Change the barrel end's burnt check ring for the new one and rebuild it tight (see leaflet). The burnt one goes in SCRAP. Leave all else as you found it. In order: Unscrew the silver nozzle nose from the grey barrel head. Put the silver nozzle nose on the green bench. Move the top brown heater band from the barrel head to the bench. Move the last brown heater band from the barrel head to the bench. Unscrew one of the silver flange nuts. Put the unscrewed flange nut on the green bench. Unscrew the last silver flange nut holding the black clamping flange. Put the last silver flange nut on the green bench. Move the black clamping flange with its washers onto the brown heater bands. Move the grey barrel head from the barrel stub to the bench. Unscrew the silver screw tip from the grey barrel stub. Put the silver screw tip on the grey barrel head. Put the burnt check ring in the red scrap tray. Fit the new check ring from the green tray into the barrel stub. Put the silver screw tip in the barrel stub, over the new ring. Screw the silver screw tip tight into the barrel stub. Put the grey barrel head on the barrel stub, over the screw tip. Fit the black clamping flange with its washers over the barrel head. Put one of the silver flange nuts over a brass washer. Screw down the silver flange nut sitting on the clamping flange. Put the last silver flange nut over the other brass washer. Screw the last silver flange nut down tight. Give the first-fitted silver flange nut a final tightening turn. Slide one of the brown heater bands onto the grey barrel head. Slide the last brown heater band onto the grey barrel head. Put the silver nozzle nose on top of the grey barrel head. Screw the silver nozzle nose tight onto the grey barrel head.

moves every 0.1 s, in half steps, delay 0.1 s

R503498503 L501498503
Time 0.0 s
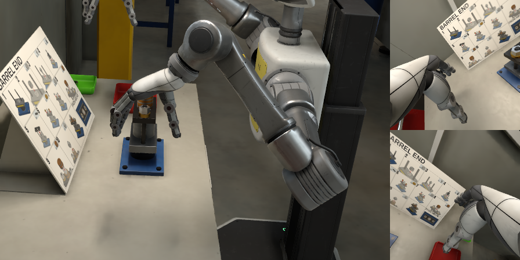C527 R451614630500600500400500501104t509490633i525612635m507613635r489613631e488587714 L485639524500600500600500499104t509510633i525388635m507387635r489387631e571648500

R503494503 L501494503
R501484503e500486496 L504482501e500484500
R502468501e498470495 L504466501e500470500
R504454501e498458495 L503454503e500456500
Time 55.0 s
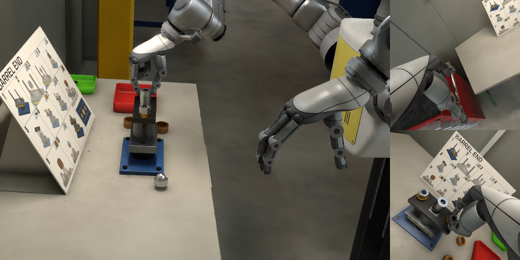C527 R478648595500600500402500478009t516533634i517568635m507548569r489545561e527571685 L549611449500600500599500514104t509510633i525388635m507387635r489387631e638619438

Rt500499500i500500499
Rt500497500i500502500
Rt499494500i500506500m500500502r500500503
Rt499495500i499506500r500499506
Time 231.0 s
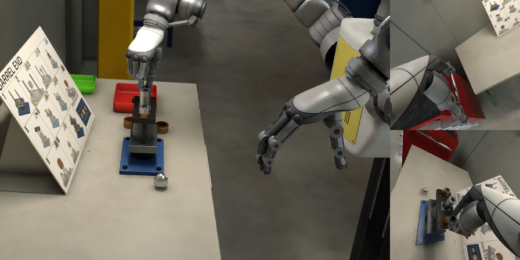C527 R478645595500600500455500411008t516533634i517566635m507549568r489547560e533563687 L549611449500600500599500514104t509510633i525388635m507387635r489387631e638619438

R502506501500504500500t501515496
R501502503500526500500t501515496
R503502503500550500500t501516495e506484490
R503502503500564500500t501516495
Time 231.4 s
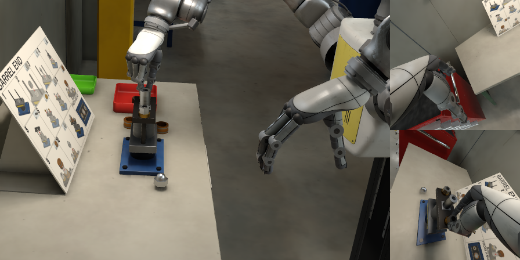C527 R478646595500600501444500417008t516532634i517565635m507549568r489547560e534560686 L549611449500600500599500514104t509510633i525388635m507387635r489387631e638619438

R500502504497568501500t501516495
R501500503497568501500t501516496
R503500503500570500500t501515496
R503502503500570500500t501516495
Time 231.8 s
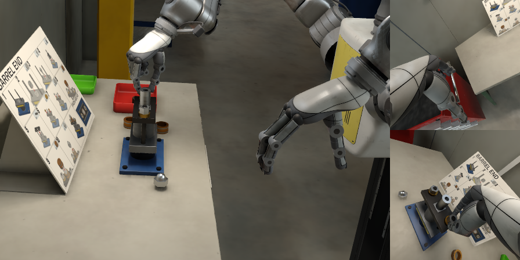C527 R478646595500600500412500453008t516533634i517565635m507549568r489547560e532561683 L549611449500600500599500514104t509510633i525388635m507387635r489387631e638619438

R503502503500568500500t501513496i502488496e488484444
R503500503500568500500t500505499i501496499
R503500503502566501500t500499500i500499500
R502500501502546501500i500501500
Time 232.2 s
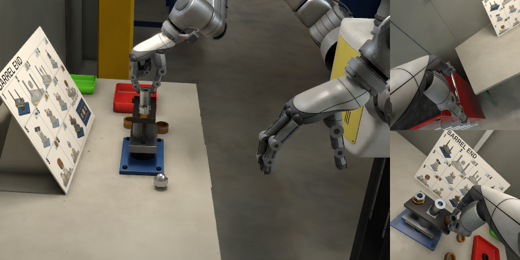C527 R478647596500600499400500501009t516532634i517566635m507549568r489547560e530558672 L549611449500600500599500514104t509510633i525388635m507387635r489387631e638619438

R502500501t500499500
Rt500499500
Rt500497500i500502500
Rt499495500i499506500m500500502r500499503
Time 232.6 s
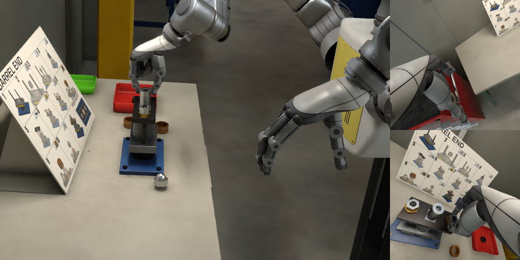C527 R478647595500600500401500515011t515530634i517568635m507549568r489547560e530557670 L549611449500600500599500514104t509510633i525388635m507387635r489387631e638619438

R502498501t499496500i499508500m500497505r500497506
R499498485t500499500i500505500m500500506r500497507
R501496470i500501500m500498506r500498507
R511496472m500500507
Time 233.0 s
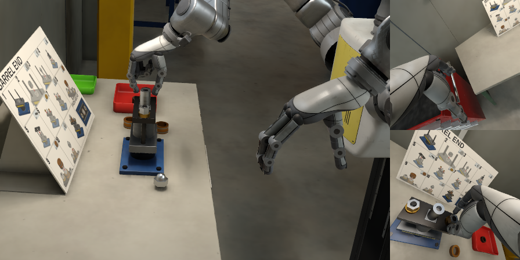C527 R478647593500600500401500515018t515527634i516575635m507547573r489544567e529558666 L549611449500600500599500514104t509510633i525388635m507387635r489387631e638619438

R525496490r500500503e504490484
R527498530m500501504r500500502
R517498562
R487502561
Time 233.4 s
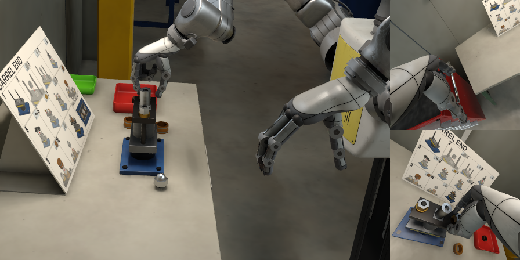C527 R482646593499600500401499515019t515527634i517579636m507547579r489543571e531556671 L549611448500600500599500514104t509510633i525388635m507387635r489387631e638619438

R462502532i500493499
R459500480e485508466
R478498440i500499500
R515496444
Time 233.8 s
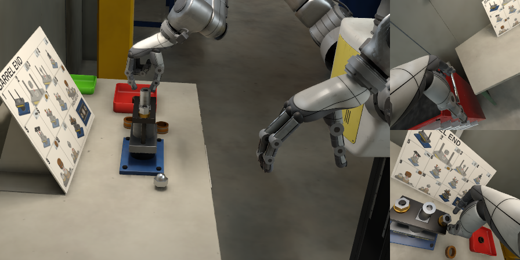C527 R475647597501600500401501515022t514522635i517574635m507547580r489543571e529558667 L549610449500600500599500514104t509510633i525388635m507387635r489387631e638619438

R542498474t501507499
R546498526
R527498564e516494551
R488500560i499500500
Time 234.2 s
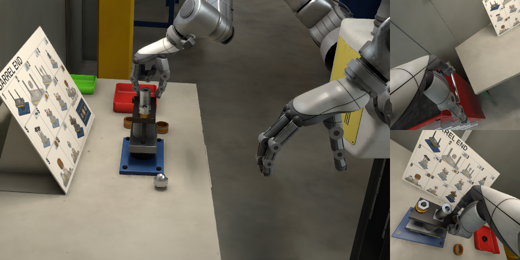C527 R482646594499600500401499515019t515527634i517579636m507547580r489543571e531556671 L549611449500600500599500514104t509510633i525388635m507387635r489387631e638619438

R461500530i499493499
R459500480
R478500442i500499499
R515498444t500502500
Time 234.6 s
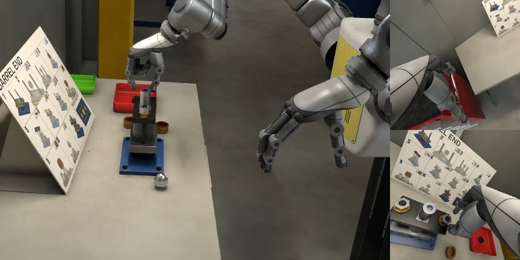C527 R475647596501600500401501515023t514522635i516574636m507547580r489543571e528558668 L549610449500600500599500514104t509510633i525388635m507387635r489387631e638619438

R544498474t501507499e506486474
R546498526
R525496563i500501501
R488500560
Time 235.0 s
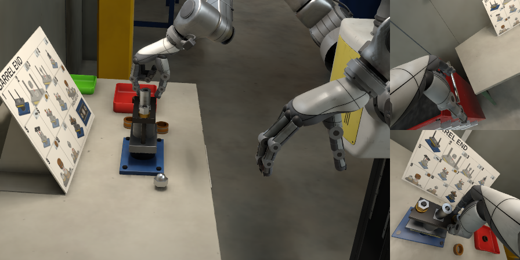C527 R481646594499600500401499515019t515528634i517579636m507547580r489543571e531556671 L549611448500600500599500514104t509510633i525388635m507387635r489387631e638619438

R461500530t500499500i500493499
R459500480
R478500440i500499500e482502437
R515498444e491492445
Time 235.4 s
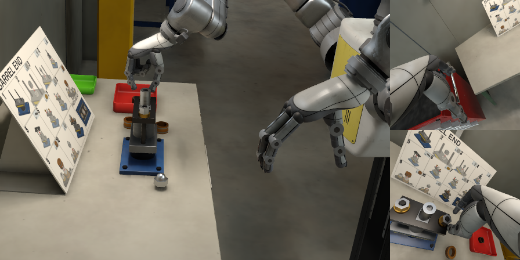C527 R475647596501600500401501515023t514521634i517574635m507547580r489543571e529558667 L549610449500600500599500514104t509510633i525388635m507387635r489387631e638619438

R544496474t502508499e502488477
R546498526t501503500e512490524
R526498566e516498553
R488500560
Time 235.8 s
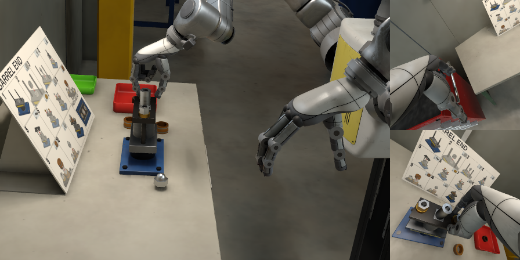C527 R481647594499600500401499515019t515528634i517579636m507547580r489543571e531556670 L549611449500600500599500514104t509510633i525388635m507387635r489387631e638619438

R461500530i499493498
R459500480i500498499
R478500442
R515498444t500502500e491494445
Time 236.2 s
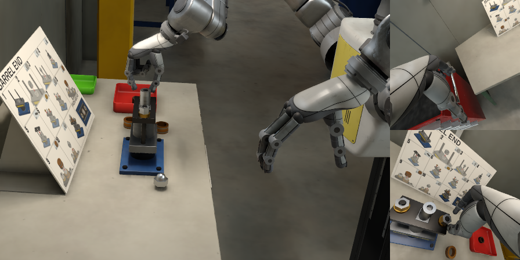C527 R475647596501600500401501515022t514522635i516574635m507547580r489543571e528558668 L549610449500600500599500514104t509510633i525388635m507387635r489387631e638619438

R544498474t501507499
R546498526
R525498563
R488500560
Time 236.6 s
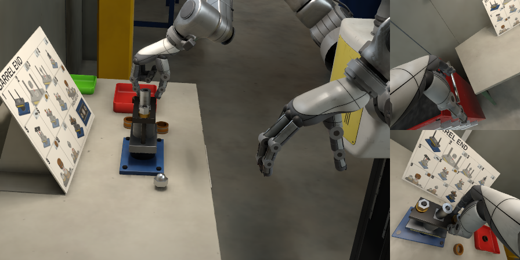C527 R482647594499600500401499515019t515528634i517579636m507547580r489543571e531556671 L549611449500600500599500514104t509510633i525388635m507387635r489387631e638619438

R461500534t500499500i499493499
R463498512e495506496
Ri500499500
R500498500
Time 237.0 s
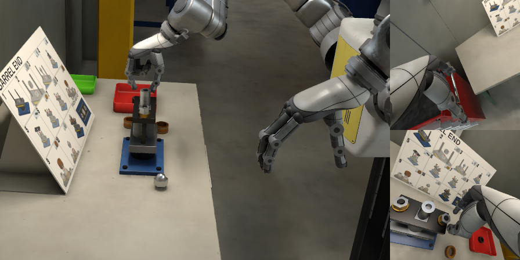C527 R475647600500600500401500515017t515527634i516574635m507547580r489543571e530558673 L549611449500600500599500514104t509510633i525388635m507387635r489387631e638619438

hold
hold
hold
R495498468
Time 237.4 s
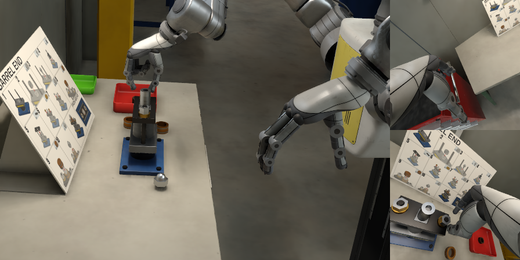C527 R476647600500600500401500515017t515527634i516574635m507547580r489543571e530558673 L549611449500600500599500514104t509510633i525388635m507387635r489387631e638619438

R497498437
R522498444
R543500478t501508499
R543498532t501503500e514488525
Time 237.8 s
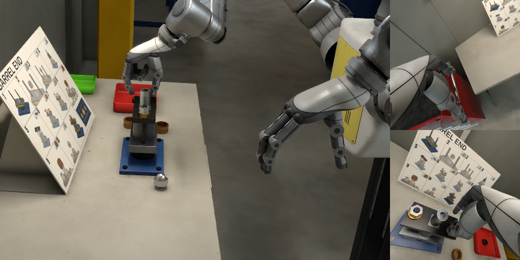C527 R478647590500600500401500515018t515526634i516574635m507547580r489543571e529557665 L549611448500600500599500514104t509510633i525388635m507387635r489387631e638619438

R522496564t500501500e518494552
R486500559e507506542
R460500525
R459500473
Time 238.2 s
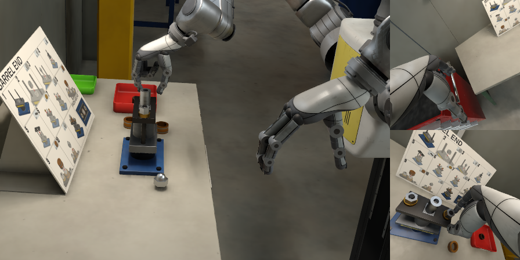C527 R479647600500600500401500515017t515528634i516575635m507547580r489543571e531557673 L550610450500600500599500514104t509510633i525388635m507387635r489387631e638619438

R481500439
R518498447
R544498481t501507499e505486481
R543498532
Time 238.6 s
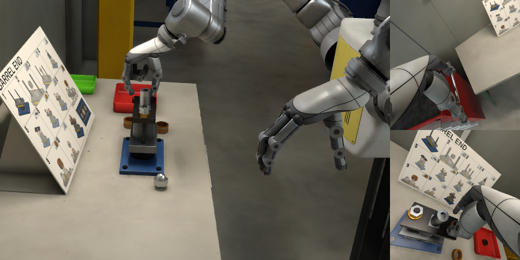C527 R478647590500600500401500515018t515526634i517574635m507547580r489543571e529557665 L549611448500600500599500514104t509510633i525388635m507387635r489387631e638619438

R524498565
R486500557
R458500525
R459500473
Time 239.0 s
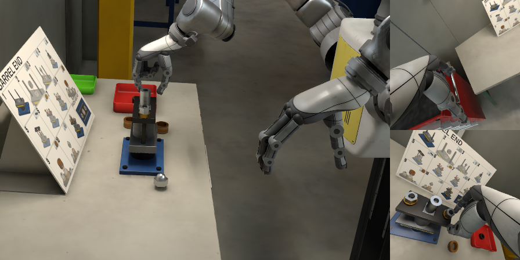C527 R479647600500600500401500515017t515528634i516575635m507547580r489543571e530558673 L550610450500600500599500514104t509510633i525388635m507387635r489387631e638619438

R481500439e482502435
R519498445
R545496479
R543496532
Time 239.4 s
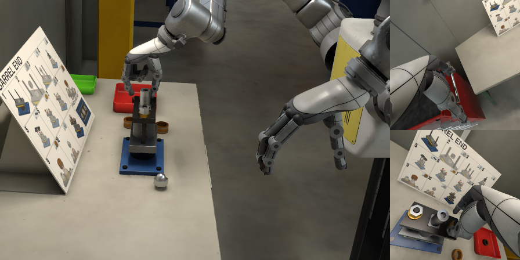C527 R478648590500600500401500515018t515527634i517574635m507547580r489543571e529557665 L549611448500600500599500514104t509510633i525388635m507387635r489387631e638619438

R523498567
R486502559e506506539
R459502523
R459498473
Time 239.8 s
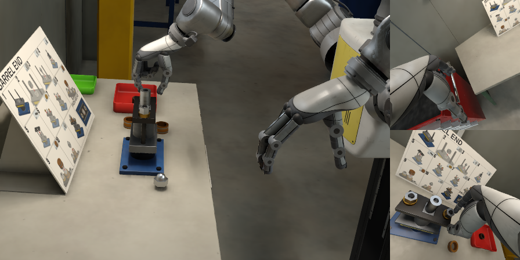C527 R479647600500600500401500515017t515528634i516575635m507547580r489543571e530558673 L550610450500600500599500514104t509510633i525388635m507387635r489387631e638619438

R483498440
R518498447
R545498479e504488478
R543498532e515488523
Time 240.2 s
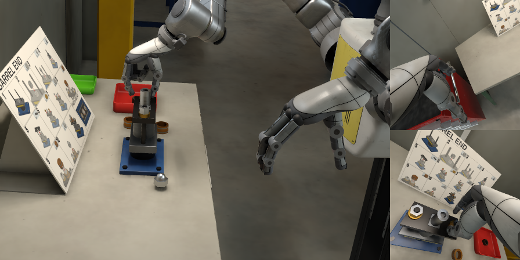C527 R478648590500600500401500515018t515527634i517574635m507547580r489543571e529557665 L549611448500600500599500514104t509510633i525388635m507387635r489387631e638619438

R525498561e515496549
R496500539
R479500498
R479498481i500496500
